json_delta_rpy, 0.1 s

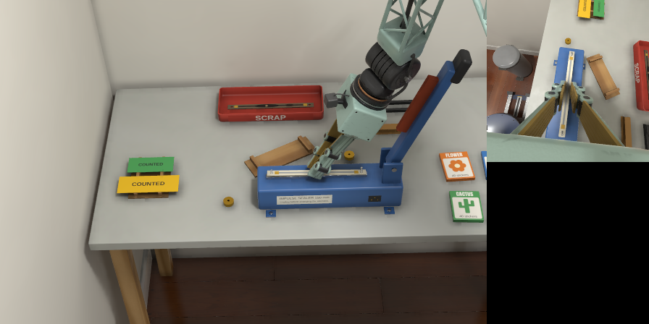R 469 -560 105, 44 0 -90, -1 -100 -1, 15. Base. Camera 553 740 1486, 5 -69 -72, -100 -1 -5

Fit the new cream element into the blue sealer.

{"arm": {"position": {"x": 0.0, "y": -0.1, "z": -1.6}, "grip": 0.07}}
